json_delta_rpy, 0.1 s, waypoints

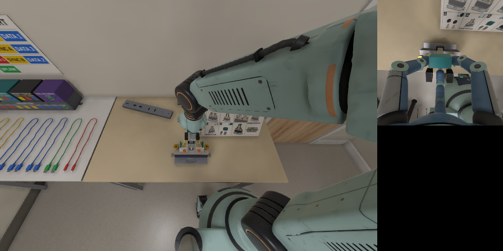R 303 195 246, 16 1 -99, -45 -89 -8, 33, tips 0 -30 146, 25 16 147, -12 7 142. Base. Head 0 58. Camera 37 210 705, 53 0 -85, 0 -100 0

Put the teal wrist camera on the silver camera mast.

{"arm": {"position": {"x": 0.0, "y": 0.0, "z": -7.0}, "rotation": {"roll": 0.1, "pitch": 0.4, "yaw": 0.0}, "grip": 0.13, "thumb": {"thumb_x": -1.0, "thumb_y": 12.3, "thumb_z": -4.1}, "index": {"index_x": -11.9, "index_y": -15.6, "index_z": -6.8}, "middle": {"middle_x": 0.0, "middle_y": 0.1, "middle_z": 0.1}}, "base": {"forward": 0.6, "left": 0.6, "turn_left": 0.0}, "head": {"pan": 0.5, "tilt": -0.2}}
